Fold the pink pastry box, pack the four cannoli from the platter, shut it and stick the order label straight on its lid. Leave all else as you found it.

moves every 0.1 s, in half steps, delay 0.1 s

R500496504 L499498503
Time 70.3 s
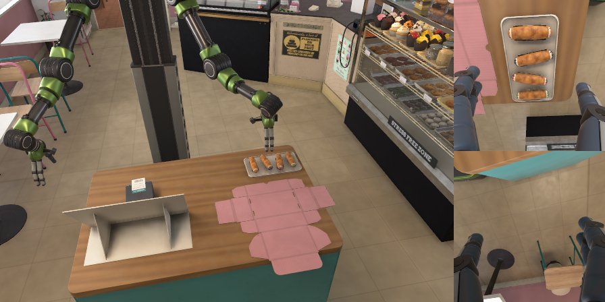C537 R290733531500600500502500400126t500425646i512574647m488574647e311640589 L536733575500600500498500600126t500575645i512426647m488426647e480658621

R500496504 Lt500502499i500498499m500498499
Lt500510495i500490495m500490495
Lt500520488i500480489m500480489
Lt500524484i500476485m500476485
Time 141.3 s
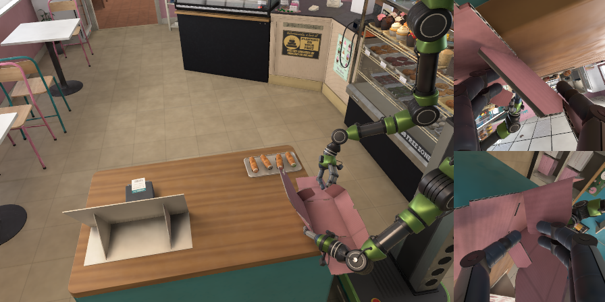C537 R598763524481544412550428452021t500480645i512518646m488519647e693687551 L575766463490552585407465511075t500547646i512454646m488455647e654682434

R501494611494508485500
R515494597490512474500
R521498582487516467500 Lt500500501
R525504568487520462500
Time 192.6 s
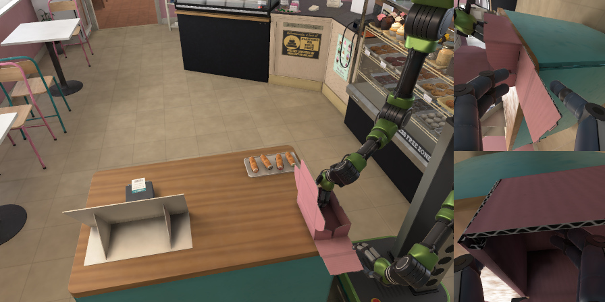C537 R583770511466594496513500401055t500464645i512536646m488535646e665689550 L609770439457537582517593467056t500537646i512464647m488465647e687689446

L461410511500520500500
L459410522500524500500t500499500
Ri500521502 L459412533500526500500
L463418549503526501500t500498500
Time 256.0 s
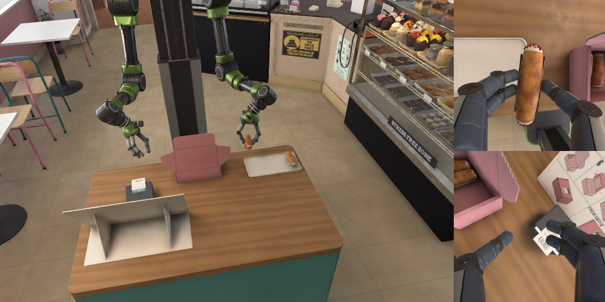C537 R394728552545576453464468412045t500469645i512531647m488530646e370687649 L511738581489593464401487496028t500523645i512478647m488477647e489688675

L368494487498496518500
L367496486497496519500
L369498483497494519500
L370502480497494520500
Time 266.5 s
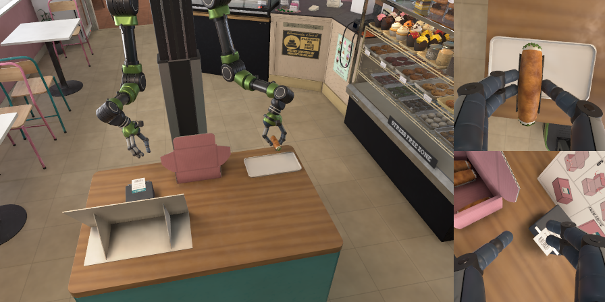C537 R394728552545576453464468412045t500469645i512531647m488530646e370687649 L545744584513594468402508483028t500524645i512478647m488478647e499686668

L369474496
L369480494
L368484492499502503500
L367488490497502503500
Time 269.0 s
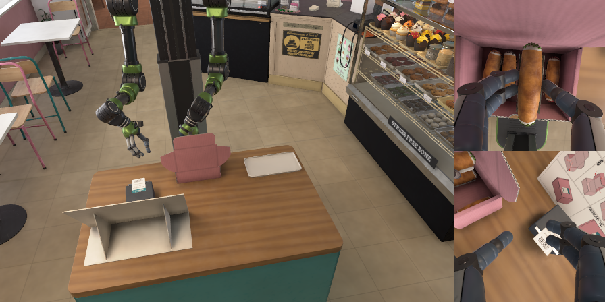C537 R394728552545576453464468412045t500469645i512531647m488530646e370687649 L445746569506594467401500484028t500524645i512478647m488478647e478689675

L503498503
hold
hold
hold
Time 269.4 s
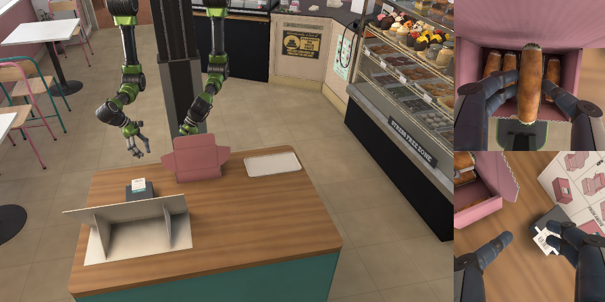C537 R394728552545576453464468412045t500469645i512531647m488530646e370687649 L445746569506594467401500484028t500524645i512478647m488478647e479689675

L501522502
L501544502
L501562502
L501566502
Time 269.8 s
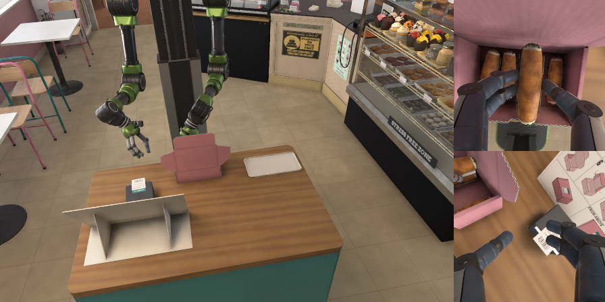C537 R394728552545576453464468412045t500469645i512531647m488530646e370687649 L445751569506594467401500484028t500524645i512478647m488478647e478689674

L501566502
L501566502
L499566503
L501562504
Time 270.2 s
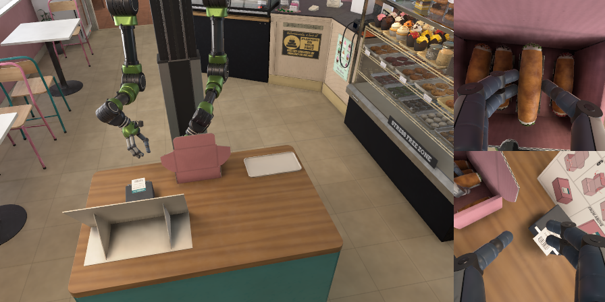C537 R394728552545576453464468412045t500469645i512531647m488530646e370687649 L445762569506594467401500484028t500524645i512478647m488478647e478688672

L501542504
L501522504
hold
L501500502
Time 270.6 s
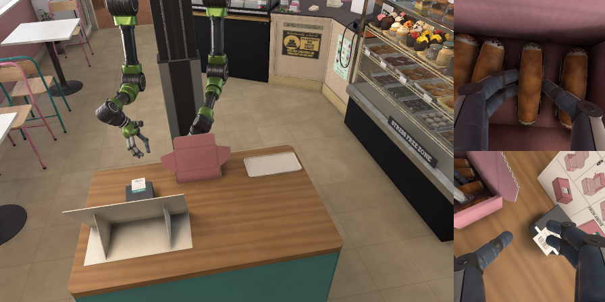C537 R393728552545576453464468412045t500469645i512531647m488530646e370687649 L445770569506594467401500484028t500524645i512478646m488479646e477688670

hold
Rt500504500i500496500m500496500 Lt500495498i500504499m500503499
Rm500497500 Lt500498500i500501500m500501500
Rt500514497i500489498m500490498 Lt500501500i500499500m500499500
Rt500503500i500497500m500498500 Lt500502500i500498500m500498500
Rt500511497i500491498m500491498 Lt500503500i500497500m500497500
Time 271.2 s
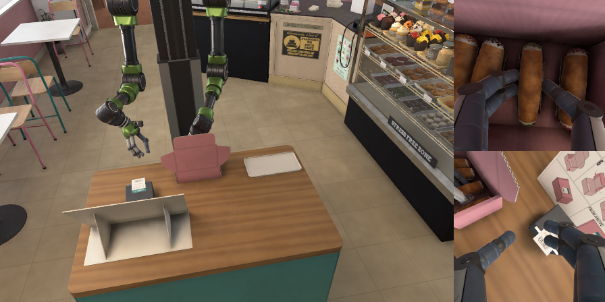C537 R393728552545576453464468412035t500474645i512526646m488526646e370687649 L445770569506594467401500484030t500525645i512478647m488478646e477688670

Rt500495502i500503501m500502501 Lm500497500
Rm500503501 Lm500497500
Rt500493502 Lt500499500m500496500
Lt500499500
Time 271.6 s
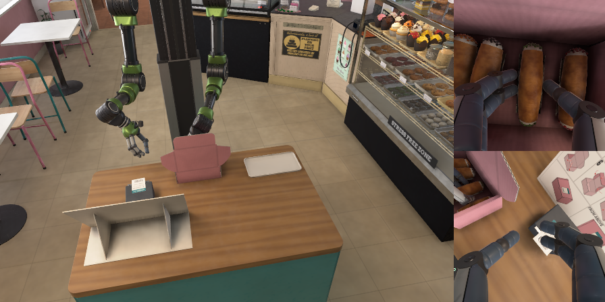C537 R393728552545576453464468412031t500476645i512524646m488524646e370687649 L445770569506594467401500484034t500527645i512475647m488477646e477688670

hold
L501496502m500496501
L501472502
L501446502m500496501
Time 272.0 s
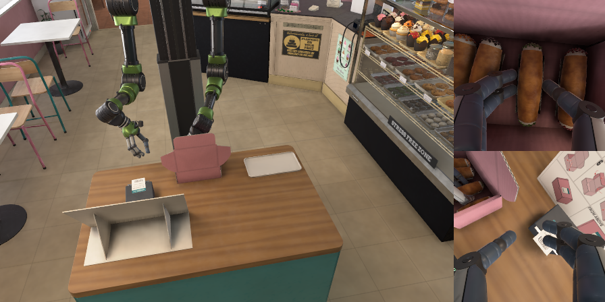C537 R393728552545576453464468412036t500473646i512526647m488526646e370687649 L445770569506594467401500484034t500527645i512475647m488476646e477688670

L501424502i500499500
L501418502t500501500m500500499
L501418502i500499500m500501500
R504492505496500501500 L506418504500502500500m500501500
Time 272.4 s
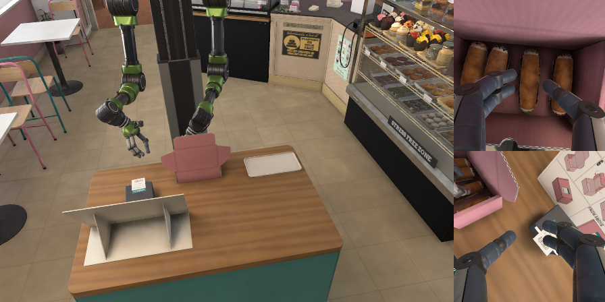C537 R394728552545576453464468412036t500473646i512526647m488526646e370687649 L445759569506594466401500484036t500527645i512474647m488473647e478688673

R524460518481498505500 L532418522495514498500
R551422531463494510500 L565422539489528494500
R577398543456488515500 L595432551486536493500
R597396544460480518500 L612442550484538493500
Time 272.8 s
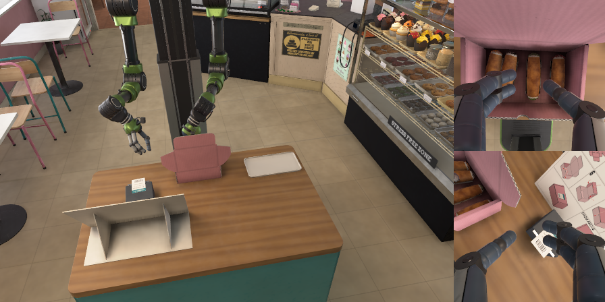C537 R397723554544573447466459415036t500473646i512526647m488526646e371688654 L450745571504593464400501491037t500527645i512474647m488474647e480689679

R610410534467474520500 L623454540486536493500
R622426521472470522500 L627464527486536493500
R630444509478470521500 L630470513486536493500
R638462501483470522500 L633474504486538491500
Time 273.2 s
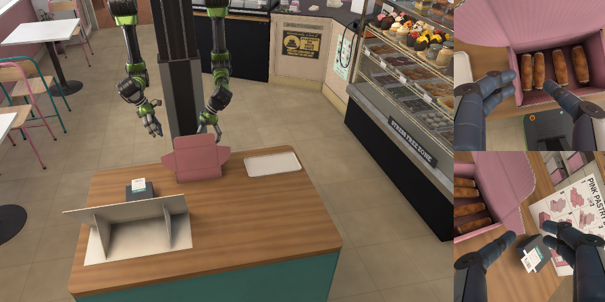C537 R412708560543566438481440422036t500473646i512526647m488526646e374689660 L467737578500590456401505510037t500527645i512474647m488474647e481690687

R641488492489474526500 L633478488483542490500
R635508483495478530500 L628482475483546490500
R601526477498486522500 L608484451479554489500
R561534476 L581488432477560485500
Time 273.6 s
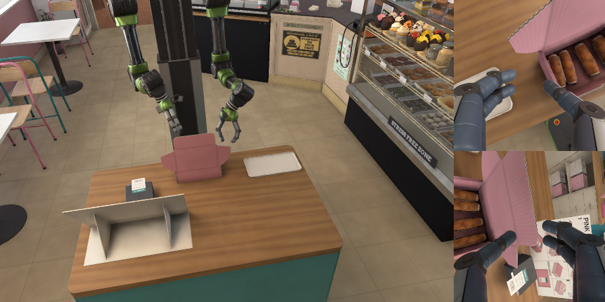C537 R438703558543567440506431428036t500473646i512526647m488526646e381687651 L492732577491585447407512536037t500527645i512474647m488474647e483689681

R529540476 L528492429474564484500
R515538479 L482494443475562486500
R507526486500500500500 L465496466483544490500
hold
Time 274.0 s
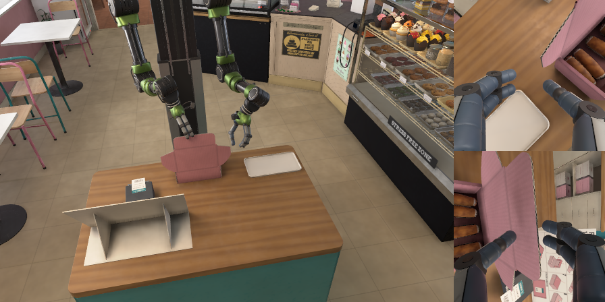C537 R448710554541570441512432428036t500473646i512526647m488526646e386686646 L500731565477578441427526564037t500527645i512474647m488474647e490687666

hold
L499498503500502500500
hold
hold
